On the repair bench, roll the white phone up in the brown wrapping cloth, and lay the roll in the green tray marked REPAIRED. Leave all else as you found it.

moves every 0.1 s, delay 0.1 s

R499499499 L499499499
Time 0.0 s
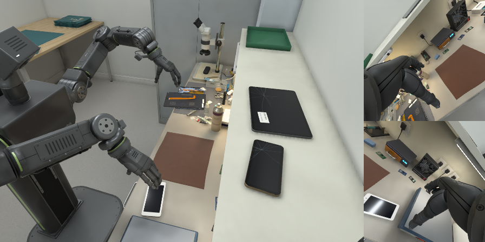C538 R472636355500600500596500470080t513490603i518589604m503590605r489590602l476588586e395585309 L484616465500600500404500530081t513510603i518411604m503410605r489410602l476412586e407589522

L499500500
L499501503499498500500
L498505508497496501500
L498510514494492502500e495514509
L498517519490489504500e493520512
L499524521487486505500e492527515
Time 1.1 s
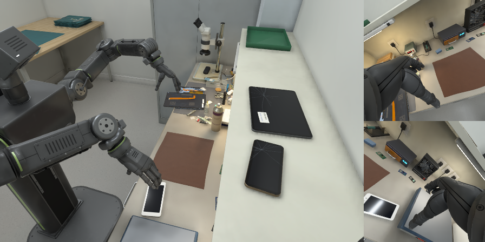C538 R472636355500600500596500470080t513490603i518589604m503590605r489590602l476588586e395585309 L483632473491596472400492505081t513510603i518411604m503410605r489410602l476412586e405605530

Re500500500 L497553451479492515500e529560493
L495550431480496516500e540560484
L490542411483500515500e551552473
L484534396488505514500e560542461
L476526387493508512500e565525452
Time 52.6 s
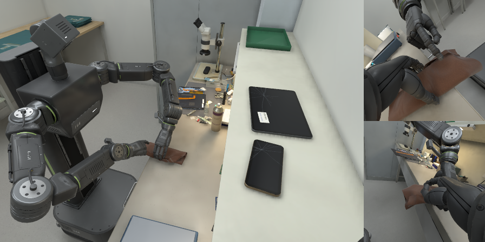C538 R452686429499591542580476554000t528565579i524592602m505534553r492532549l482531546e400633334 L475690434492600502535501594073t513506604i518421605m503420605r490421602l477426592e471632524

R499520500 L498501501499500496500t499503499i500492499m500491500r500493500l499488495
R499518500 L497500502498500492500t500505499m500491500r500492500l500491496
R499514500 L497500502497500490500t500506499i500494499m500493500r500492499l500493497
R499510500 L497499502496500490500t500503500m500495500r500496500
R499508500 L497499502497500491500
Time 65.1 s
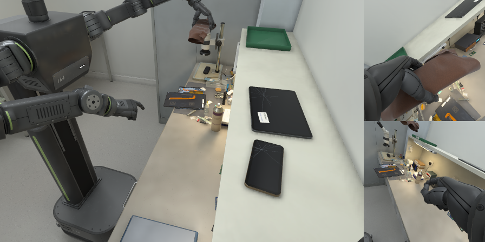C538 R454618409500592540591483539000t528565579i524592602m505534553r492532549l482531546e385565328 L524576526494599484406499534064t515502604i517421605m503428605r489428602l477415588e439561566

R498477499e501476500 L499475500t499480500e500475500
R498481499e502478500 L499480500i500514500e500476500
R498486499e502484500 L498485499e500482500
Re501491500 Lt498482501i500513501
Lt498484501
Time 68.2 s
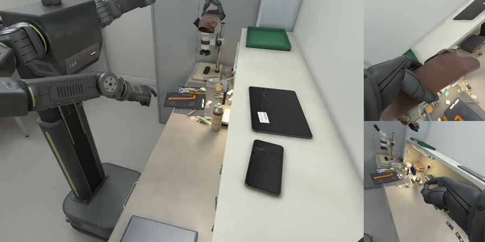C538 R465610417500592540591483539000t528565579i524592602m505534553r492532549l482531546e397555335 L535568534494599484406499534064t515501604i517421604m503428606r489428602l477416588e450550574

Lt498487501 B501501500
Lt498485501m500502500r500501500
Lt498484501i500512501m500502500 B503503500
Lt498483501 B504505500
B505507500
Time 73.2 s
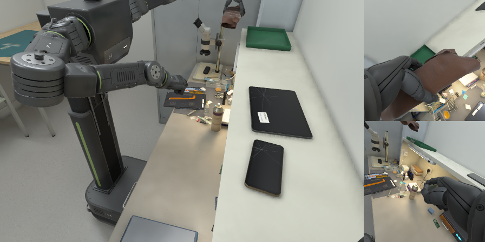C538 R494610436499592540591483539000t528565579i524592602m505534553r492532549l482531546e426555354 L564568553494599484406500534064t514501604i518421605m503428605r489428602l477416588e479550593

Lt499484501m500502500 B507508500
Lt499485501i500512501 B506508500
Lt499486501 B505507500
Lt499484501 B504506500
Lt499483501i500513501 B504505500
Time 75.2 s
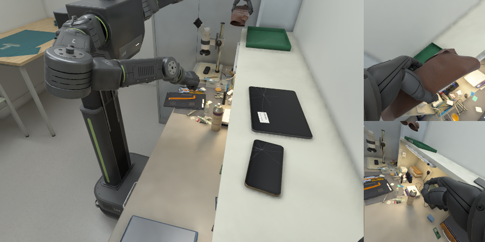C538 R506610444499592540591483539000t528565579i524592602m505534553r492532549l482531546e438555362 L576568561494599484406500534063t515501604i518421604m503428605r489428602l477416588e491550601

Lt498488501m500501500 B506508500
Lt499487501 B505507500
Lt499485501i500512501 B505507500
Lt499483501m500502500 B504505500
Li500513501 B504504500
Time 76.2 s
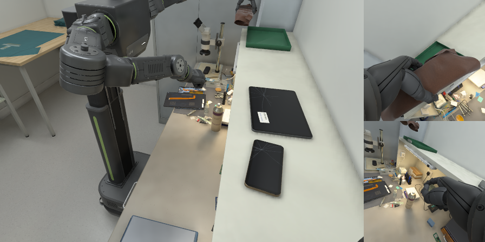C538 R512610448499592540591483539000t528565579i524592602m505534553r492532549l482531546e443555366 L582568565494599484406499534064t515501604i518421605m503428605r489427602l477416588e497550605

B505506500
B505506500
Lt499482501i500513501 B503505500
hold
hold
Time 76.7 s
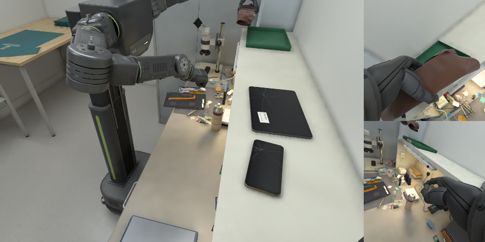C538 R515610450499592540591484539000t528565579i524592602m505534553r492532549l482531546e446555368 L585568567494599484406499534064t515501604i518421605m504428605r489428602l477416588e500550606

Lt499481500i500514500m500503499
Lt499480500r500502500
hold
Lt499482501m500502500
Lt499485501i500512501r500501500
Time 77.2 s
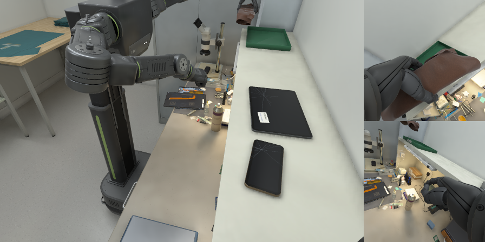C538 R514610450500592540591483539000t528565579i524592602m505534553r492532549l482531546e446555368 L584568567494599484406500534063t515501604i518421604m503428605r489428602l477416588e500550607

Lt499486501i500511501m500501500
Lt499487501
Lt499486501
Lt499485501i500512501
Lt499484501m500502500
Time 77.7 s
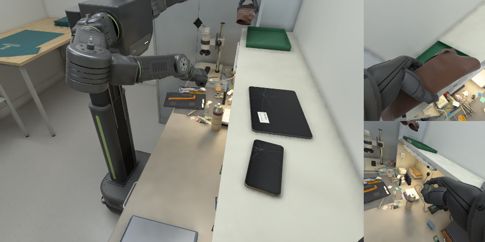C538 R515610450500592540591483539000t528565579i524592602m505534553r492532549l482531546e446555368 L584568567494599484406500534064t514501604i518421605m503428605r489428602l477416588e500550607

hold
Lt499483501i500513501
hold
L500499498
L504500497t499482500
L512502493501500499500m500503499
L521505489502500499500
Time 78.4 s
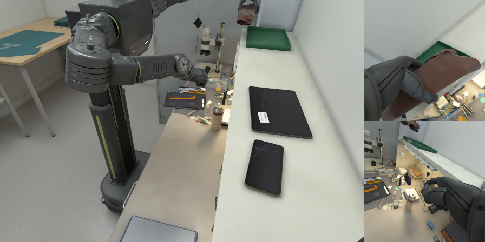C538 R515610450500592540591483539000t528565579i524592602m505534553r492532549l482531546e446555368 L585568567494599484406499534064t515501604i518421605m503428606r489428602l477416588e500550606

L532509483503499498500
L542512478504499498500t499484501m500502500
L547515476505499497500t499485501i500512501
L547518476505499497500t498486501
L539523480t499485501
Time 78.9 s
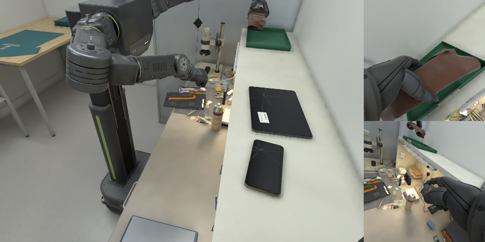C538 R515610450499592540591483539000t528565579i524592602m505534553r492532549l482531546e446555368 L600572560496599489406500534064t515501604i518421605m503428605r489428602l477416588e510548598

L527529486t499482501i500513501
L515531492t499481500i500514500m500503499e513506487
L506530496
L501527499501500499500
L499524499t499483501i500513501
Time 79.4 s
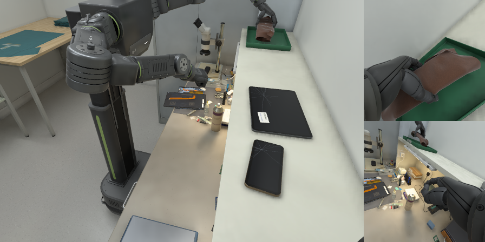C538 R515610450500592540591483539000t528565579i524592602m505534553r492532549l482531546e446555368 L609584556497600491406500533063t515501604i518421604m503428605r489427602l477416588e518549590

L499521499t499485501i500512501m500502500
L499517499t498487501i500511501m500501500
L498512499t498487501
L498506500t499486501
Lt499484501i500512501m500502500
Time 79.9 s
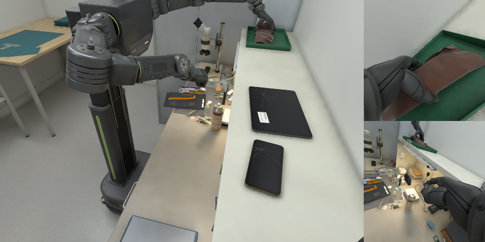C538 R515610450499592540591483539000t528565579i524592602m505534553r492532549l482531546e446555368 L609592556497600492406500533065t514502604i518421605m503428605r489428602l477416588e518552591

Lt499483501
Li500513501
hold
Lt499482501
L498499499
L498501499
L498502499t499481500m501503499
L498503500i500514500
L498503500
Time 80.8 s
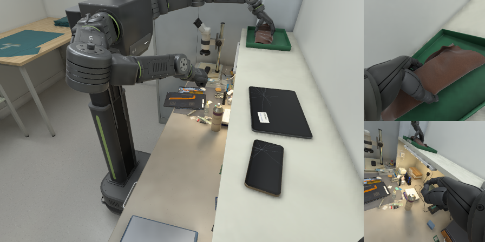C538 R515610450499592540591483539000t528565579i524592602m505534553r492532549l482531546e446555368 L609593556498600492406500533064t514501604i518421605m503428605r489428602l477416588e518552591

L498503500t499483501i500513501m500502500
L498503499t499485501i500512501
L498503499t499487501i500511501m500501500
L498504499
L499498500t499485501
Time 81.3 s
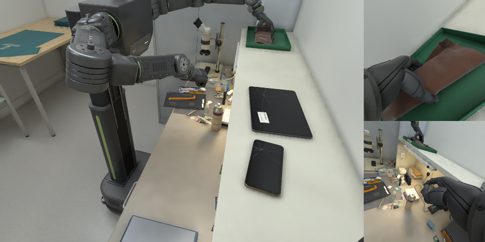C538 R515610450500592540591483539000t528565579i524592602m505534553r492532549l482531546e446555368 L609594556498600492406501533064t514501604i518421605m503428605r489428602l477416588e517553591

L499498500i500512501
hold
Lm500502500
hold
hold
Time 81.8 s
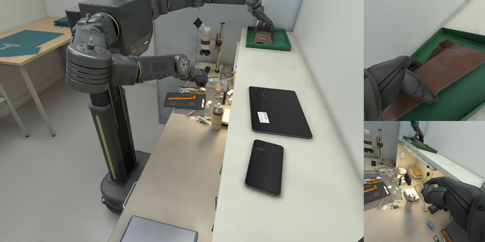C538 R515610450499592540591483539000t528565579i524592602m505534553r492532549l482531546e446555368 L609594556498600492406501533064t514501604i518421605m503428605r489428602l477416588e518553591

Lm500501500
Lt498491502i500506502m500496501r500496500l499500500
Lt498502501i500496501m500488501r500488500l500498499
Lt498508499i500493500m500483500r500484500l500497498
Lt499508498i500494499m500485499l500497498
Li500494499m500490499r500494499
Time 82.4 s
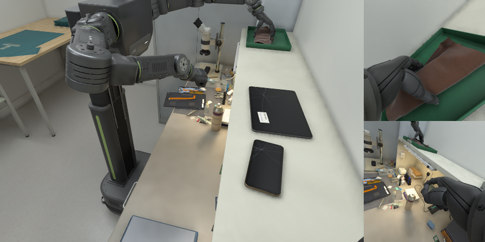C538 R515610450500592540591483539000t528565579i524592602m505534553r492532549l482531546e446555368 L609594556498600492406501533080t513507604i518414605m503414606r489414603l477415587e517553591

Lt500502499i500497499m500497499
hold
Lt500500501m500501500
hold
hold
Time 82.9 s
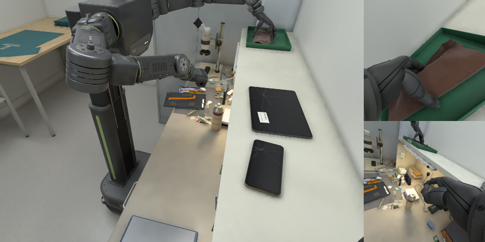C538 R515610450500592540591483539000t528565579i524592602m505534553r492532549l482531546e446555368 L609594556498600492406500533081t513511603i518414605m503410605r489410602l477415587e518553591

Lm500501500
hold
hold
hold
hold
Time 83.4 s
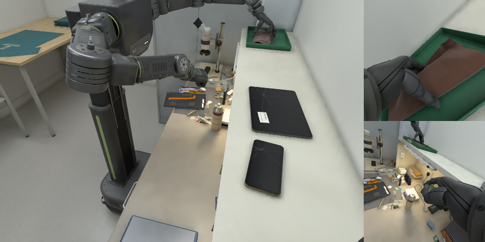C538 R515610450499592540591483539000t528565579i524592602m505534553r492532549l482531546e446555368 L609594556498600492406500533081t513511603i518414605m503410605r489410602l477414587e518553591

hold
hold
hold
hold
hold
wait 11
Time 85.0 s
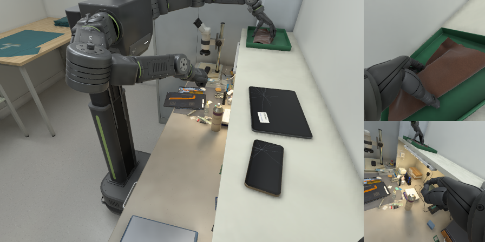C538 R515610450499592540591483539000t528565579i524592602m505534553r492532549l482531546e446555368 L609594556498600492406500533081t513511603i518413605m503410605r489410602l477413586e518553591

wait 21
L498494500
L498488500
L498480500
L498475499
L499467499
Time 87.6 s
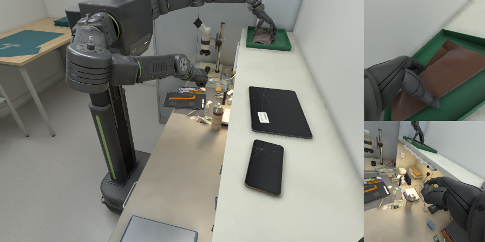C538 R515610450499592540591483539000t528565579i524592602m505534553r492532549l482531546e446555368 L609591556497600492406500533081t513511603i518412605m503410605r489410602l477413586e517552591

L496461500
L484455503
L468455507
L451462511
L440472514
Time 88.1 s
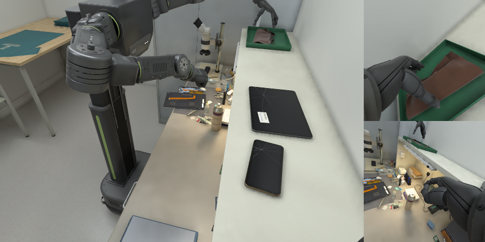C538 R515610450499592540591483539000t528565579i524592602m505534553r492532549l482531546e446555368 L606577556498600492406501533081t513511603i518412605m503410605r489410602l477413586e516548592

L437481515
L441486514
L453490511
L466493507
L480496503
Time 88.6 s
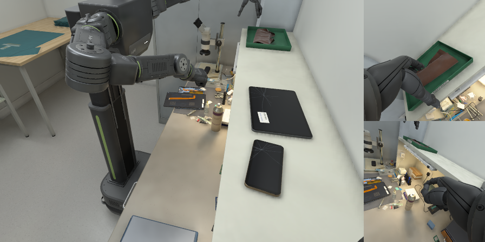C538 R514610450500592540591483539000t528565579i524592602m505534553r492532549l482531546e446555368 L585569562498600492406501533081t513511603i518412605m503410605r489410602l477413586e501551606

hold
hold
hold
L498499500
hold
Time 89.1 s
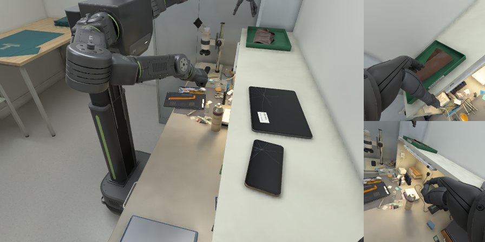C538 R515610450499592540591483539000t528565579i524592602m505534553r492532549l482531546e446555368 L580568562498600492406500533081t513511603i518412605m503410605r489410602l477413586e498552608

hold
hold
hold
hold
hold
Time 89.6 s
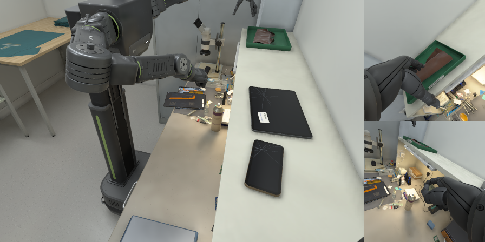C538 R515610450499592540591483539000t528565579i524592602m505534553r492532549l482531546e446555368 L580568563498600492406500533081t513511603i518412605m503410605r489410602l477413586e498552608

done
